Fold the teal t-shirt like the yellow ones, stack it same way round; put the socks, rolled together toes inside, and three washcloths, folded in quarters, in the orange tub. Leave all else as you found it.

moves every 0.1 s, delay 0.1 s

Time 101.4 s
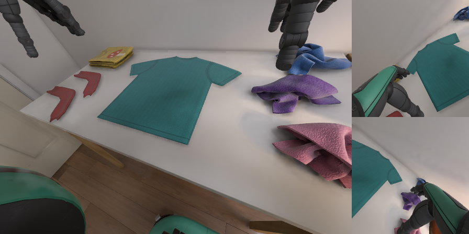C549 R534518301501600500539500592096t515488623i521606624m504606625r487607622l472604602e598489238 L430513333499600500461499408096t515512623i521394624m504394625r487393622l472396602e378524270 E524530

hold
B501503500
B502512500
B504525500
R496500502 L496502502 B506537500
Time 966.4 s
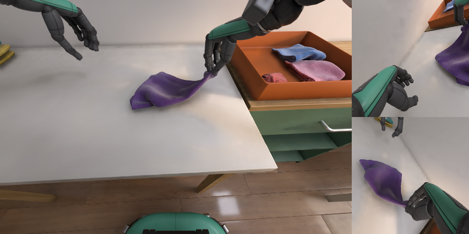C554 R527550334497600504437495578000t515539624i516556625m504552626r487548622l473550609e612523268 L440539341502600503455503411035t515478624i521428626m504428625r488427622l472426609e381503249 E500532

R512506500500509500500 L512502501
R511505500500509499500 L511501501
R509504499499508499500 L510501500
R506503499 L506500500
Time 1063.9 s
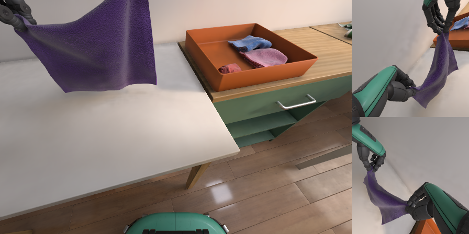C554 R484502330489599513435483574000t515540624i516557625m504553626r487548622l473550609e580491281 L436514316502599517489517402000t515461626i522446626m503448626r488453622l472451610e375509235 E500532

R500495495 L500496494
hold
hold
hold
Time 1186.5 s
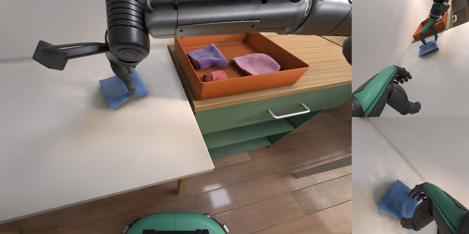C554 R464556328491598515447483583059t515510624i521584625m504584625r488585622l473587609e567508291 L383536297508599512444514418066t515494624i521412625m504412625r488412621l473412610e375543209 E500532

R499511501e497503501
R499511501e499500500
R500509500e498503501
R501508499e500504501
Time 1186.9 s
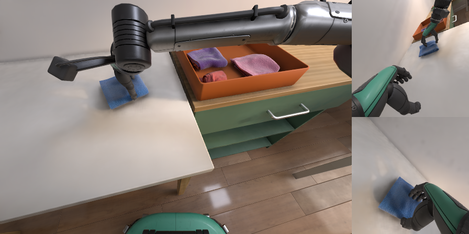C553 R464562328491599514447483583059t515510624i521584625m504584625r488585622l473587609e567510292 L383537297508599512444514418066t515494624i521412625m504412625r488412621l473412610e375543209 E500532

hold
hold
hold
hold
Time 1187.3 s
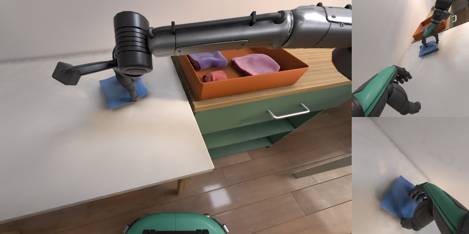C554 R464563328491599514447483583059t515510624i521584625m504585625r488585622l473587609e567511292 L383536297508599512444514418066t515494624i521412625m504412625r488412621l473412610e375543209 E500532

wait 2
R500501500
hold
R499502500
R499502500
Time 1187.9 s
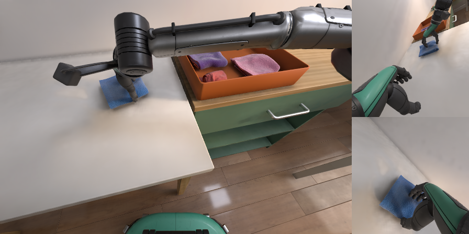C554 R464563328491599514447483583059t515510624i521584625m504585625r488585622l473587609e567511292 L383536297508599512444514418066t515494624i521412625m504412625r488412621l473412610e375543209 E500532

R500502500
hold
R500502500
hold
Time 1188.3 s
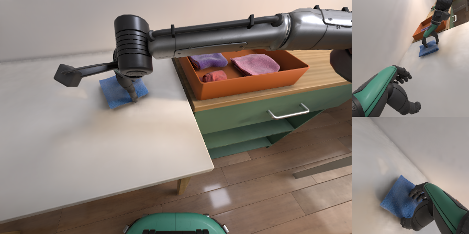C554 R464564328491599514447483583059t515510624i521584625m504585625r488585622l473587609e567511292 L383536297508599512444514418066t515494624i521412625m504412625r488412621l473412610e375543209 E500532

Ri500501501
R500502500
Rm499499501
hold
Rm500499501
hold
R500501500499500499500
Ri500500499
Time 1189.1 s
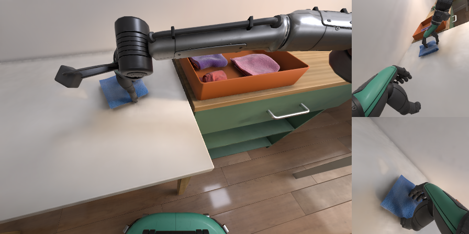C554 R464564328490598514447483583060t515510624i521584626m504584626r488585622l473587609e567512292 L383536297508599512444514418066t515494624i521412625m504412625r488412621l473412610e375543209 E500532

hold
R500502500t500501500i500501499m500498500l500499500
R500502500500499500500t500506500i500495500m500493500r500494500l500493500
R501502499501499501500t500512500i500489501m500488500r500488500l500488500
R501501499502500501500t500507499i500495500m500498499r500494500l500495500
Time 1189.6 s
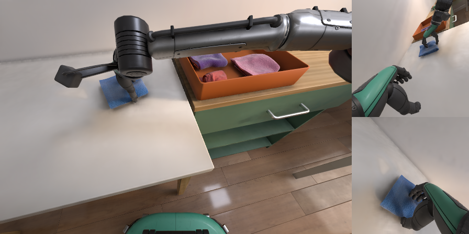C554 R464564328491598515447483583055t515512624i521583625m504582626r488582622l473582609e566512292 L383536297508599512444514418066t515494624i521412625m504412625r488412621l473412610e375543209 E500532

R501501499502500501500t501520497i500489499m500494499r500495500l500497500
R501502499501500501500t503532491i500482496m501490497r500496500l500496500
R501502499501500501500t503532490i500481496
R501501498502500501500i500484496m500489498r500493500l500493500
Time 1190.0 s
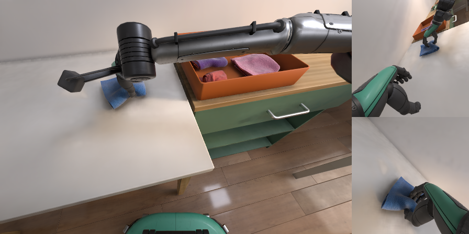C554 R464564328489598518447479582019t517537620i521569624m504573624r488574622l473575609e568512292 L383536297508599512444514418066t515494624i521412625m504412625r488412621l473412610e375543209 E500532

R502501497502500501500t500507498i499489498m500492499r500493500l500493500
R502502497502500501500t499500501i499492499m500494500r500493500
R502502498502500501500t499497502i500494500r500495499l500496500
R502501498502500501500t499496502i500495500m500496500r500495499l500497500
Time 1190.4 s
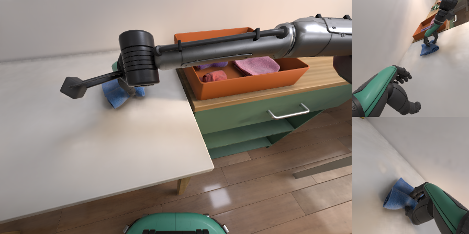C554 R464564327487597521447475581016t517537621i520568625m504570625r488567622l473568609e569513292 L383536297508599512444514418066t515494624i521412625m504412625r488412621l473412610e375543209 E500532

R502501498501500501500t499496502i500497500l500497500
R501502499501500501500t499497501m500497500r500497500
Rt499497501r500497500l500498500
Ri500498500
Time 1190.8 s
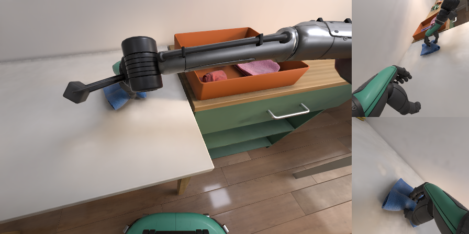C554 R464564327485596524448472581021t516531623i521567625m504568625r487564622l473565609e570513292 L383536297508599512444514418066t515494624i521412625m504412625r488412621l473412610e375543209 E500532

Rt499498500i500499500
hold
R500501500497500499500t499497500i500501500m500500501r500501500l500502500
R499500501494501497500t499491501i500507501m500506501r500510501l499510501
R498500502493501496500t499485501i500513500m500512500r500514500l500514501
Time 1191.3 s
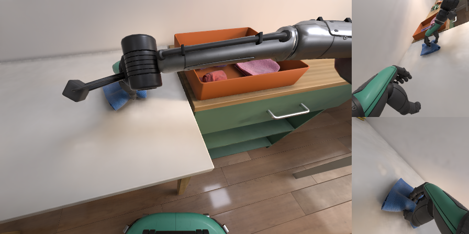C554 R464564327486597521448475581025t515527624i521567625m504568625r487563622l473565609e570513292 L383536297508599512444514418066t515494624i521412625m504412625r488412621l473412610e375543209 E500532

R498501503494500496500t500485501i500514500m500514500r500517500l499517500
R498501504495500497500t500490500i501512499m500512500r500513499l501512499
R498501504496500498500i501509500m500508500r500512499
R498500504497500498500i501506500m500505500r500508499
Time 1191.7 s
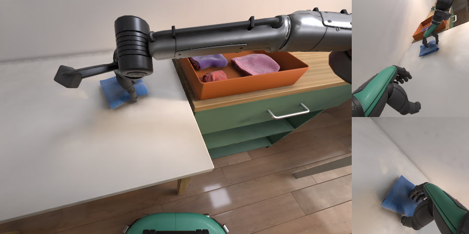C554 R464564328491599514447483583053t515513625i521580625m504581625r487580622l472582610e567512292 L383536297508599512444514418066t515494624i521412625m504412625r488412621l473412610e375543209 E500532

R498500504497500498500i500504500l500501500
R498500504r500501500e495497500
R498500503498500499500i500501500r500497500e495497500
R499499503i500499500m500500501r500496501
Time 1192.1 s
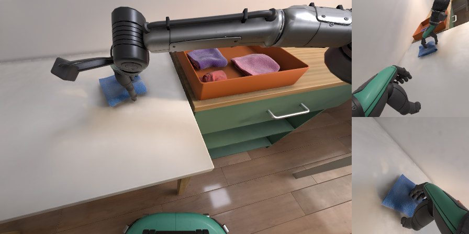C554 R463564329493599511446487584059t515511624i521586625m504585625r487587621l473585609e565511293 L383536297508599512444514418066t515494624i521412625m504412625r488412621l473412610e375543209 E500532

R499498502500500500500m500499501
R499495502i500499500
R498491502501500501500i500499500
R497488504i500499500m500499500
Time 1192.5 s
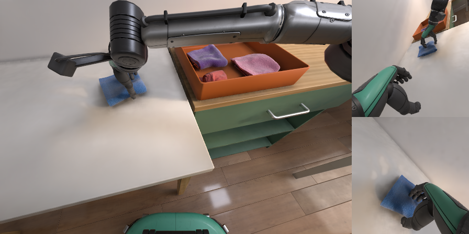C554 R462562330493599510446488584058t515511624i521584625m504584626r487584622l473585609e564511292 L383536297508599512444514418066t515494624i521412625m504412625r488412621l473412610e375543209 E500532

R496487507499500499500i500498500
R496490506498500498500
R498495503
hold
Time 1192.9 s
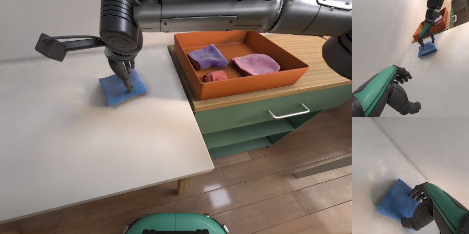C554 R461558332494599509446489584057t515511624i521583625m504583626r487583622l473585609e562509292 L383536297508599512444514418066t515494624i521412625m504412625r488412621l473412610e375543209 E500532

hold
hold
R500499500i500499500m500499500
R498498503t500506500i500494500m500494500r500494500l500494500
R496495506499500500500t500511500i500488500m500488500r500488500l500489500
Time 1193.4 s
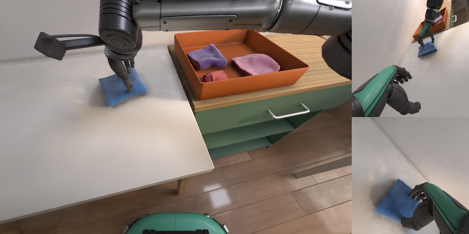C554 R461558333494599509446489584056t515511624i521582625m504583626r487583622l473585609e562509292 L383536297508599512444514418066t515494624i521412625m504412625r488412621l473412610e375543209 E500532

R495494508498500499500t500512500i500488500m500488500r500488500l500489500
R494494509498501499500t500511500i500489500m500489500r500489500l500490500
R493494510498500499500t500503500i500495500m500494500l500496500
R493495512498500499500t500503500i500497500l500496500e487496499
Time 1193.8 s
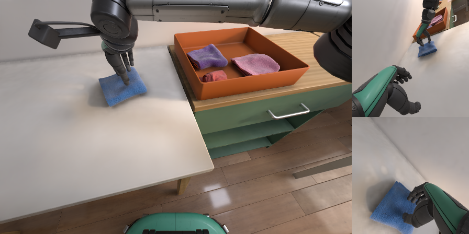C554 R459556336495600507447492584032t515523625i521569625m504570626r487570622l473573609e558509293 L383536297508599512444514418066t515494624i521412625m504412625r488412621l473412610e375543209 E500532

R492496512e485499500
R491497512499500499500t501508498i500496499m500497499e484501500
R491500512498500499500t500502500i500499500m500499500
R491500512498500499500
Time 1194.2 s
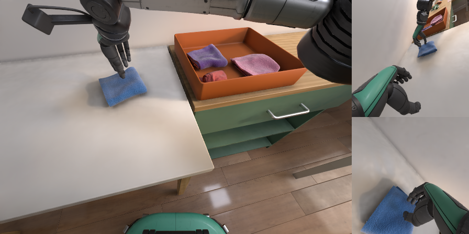C554 R456554340497600505446494584026t515525625i521566625m504567626r487567622l473569609e552509293 L383536297508599512444514418066t515494624i521412625m504412625r488412621l473412610e375543209 E500532

R491501511498500499500i500502501m500501500
R492502510499500499500
R493502509499500499500
R495502507
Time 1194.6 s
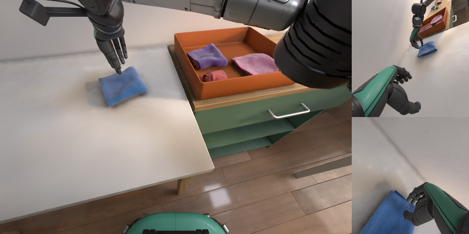C554 R452555346499600501446498584024t515527625i521566626m504566625r487567622l473569609e545511292 L383536297508599512444514418066t515494624i521412625m504412625r488412621l473412610e375543209 E500532

R497502504
R499500501500500500500
hold
hold
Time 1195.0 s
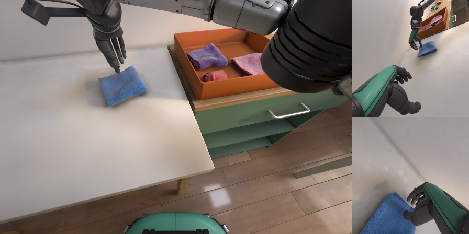C554 R450556348500600500446500584024t515527625i521567626m504566625r487567622l473569609e541512292 L383536297508599512444514418066t515494624i521412625m504412625r488412621l473412610e375543209 E500532

R499501503498500498500t500498500i500502500m500502500r500502500l500502500
R497503506495500497500
R495505506493500496500m500502500
R495506506492500495500
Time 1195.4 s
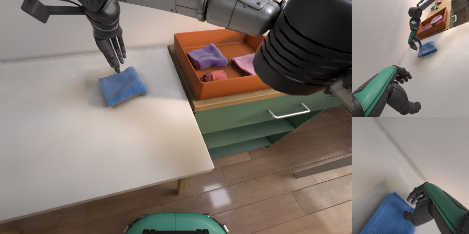C554 R450556349502600496446504584027t515526625i521568626m504567625r487568622l473570609e538512291 L383536297508599512444514418066t515494624i521412625m504412625r488412621l473412610e375543209 E500532

R496507505492500494500
R497507502493500495500
R499508500496500497500
R500508500498500499500
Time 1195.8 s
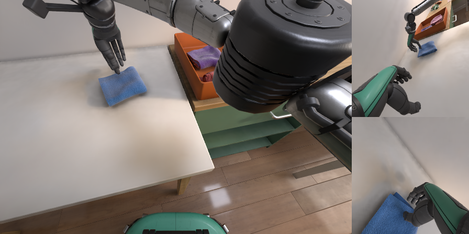C554 R448559351510598484447518583028t515525625i521568626m504568625r487569622l473571609e523515286 L383536297508599512444514418066t515494624i521412625m504412625r488412621l473412610e375543209 E500532

R501508501499500499500
R500506501
R500503500
hold
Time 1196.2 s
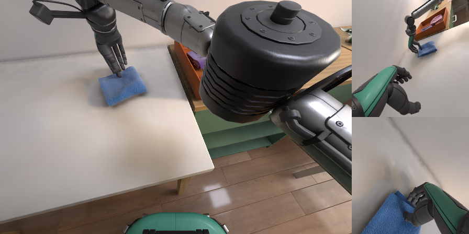C554 R448563351512598482447521582028t515525625i521568626m504568625r487569622l473571609e520517285 L383536297508599512444514418066t515494624i521412625m504412625r488412621l473412610e375543209 E500532

hold
R500500500
R500500500
hold
Rt501501499
R500501500
R500502500
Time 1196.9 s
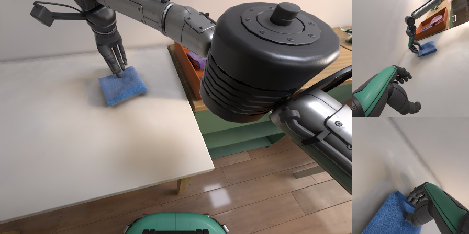C554 R448563351512598482447521582028t515525624i521568626m504568625r487569622l473571609e521517285 L383536297508599512444514418066t515494624i521412625m504412625r488412621l473412610e375543209 E500532

R501503499
R501502499
R501502499
R500502499t500500501
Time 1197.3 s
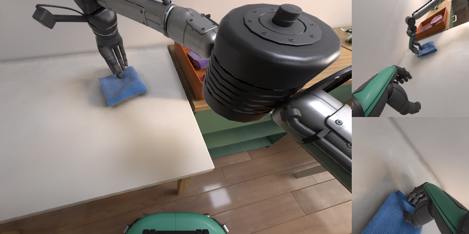C554 R448564351512598483447521582027t515526624i521568626m504568625r487569622l473571609e522518286 L383536297508599512444514418066t515494624i521412625m504412625r488412621l473412610e375543209 E500532

R500502500
hold
hold
Rt500499500
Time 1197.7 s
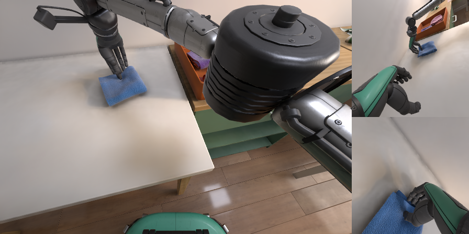C554 R449564351512598483447521582027t515526624i521568626m504568625r487569622l473571609e522518286 L383536297508599512444514418066t515494624i521412625m504412625r488412621l473412610e375543209 E500532

Ri500500499
hold
R500501499499501500500t500504500i500495500m500495500r500494500l500495500
R501502497i500497500
R502502496499500500500t500504500i500497500r500494500l500495500
R503502496t501504500i500495500m500495500r500494499l500494500
R503502497498500499500t501503500i500496500r500494500
